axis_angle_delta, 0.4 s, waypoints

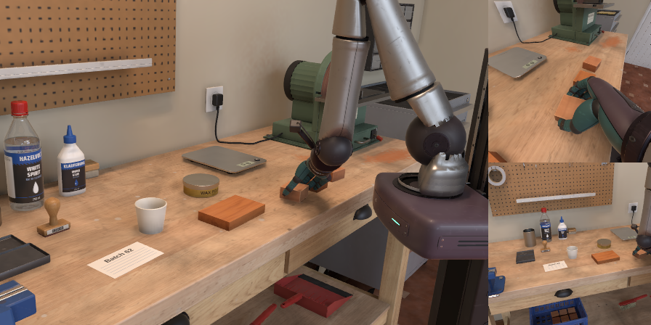R 289 -259 31, 47 -35 -81, -55 -83 4, 51, tips 15 13 124, 21 78 126, 4 78 125, -12 78 122, -28 102 104. Camera 565 968 490, -11 -95 -30, -99 10 5

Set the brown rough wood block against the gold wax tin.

position: 2.2 -0.8 4.9; rotation: 0.04 -0.06 1.00 7.5; gripper: 3.6; thumb: 0.0 2.2 -0.4; index: 0.0 -1.2 -0.2; middle: 0.0 -0.7 -0.1; ring: 0.0 -0.3 0.0; little: 0.0 0.0 0.0
